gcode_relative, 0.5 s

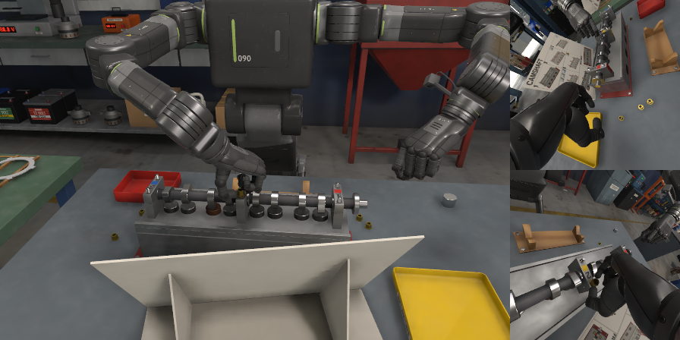R 474 11 161, 0 -1 -100, -60 80 -1, 9, tips 18 30 106, 18 64 108, 6 44 66, -10 42 58, -22 40 53. L 405 357 181, 0 0 -100, -51 86 0, 12, tips 17 -28 106, 17 -66 108, 6 -44 74, -10 -41 66, -21 -39 59. Base. Camera 1078 128 582, -86 -13 -50, -13 99 -2

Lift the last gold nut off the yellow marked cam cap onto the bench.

T1 G91 G1 X1.5 Y-2.5 Z0.2 A0.1 B-0.2 C-45.8 S9.2
T1 M100 (middle) 0.0 -0.5 4.4
T1 M100 (ring) 0.1 -0.2 4.6
T1 M100 (little) -0.4 0.0 4.0
T2 G91 G1 X-0.4 Y-0.2 Z0.2 A0.0 B0.0 C0.0 S11.4
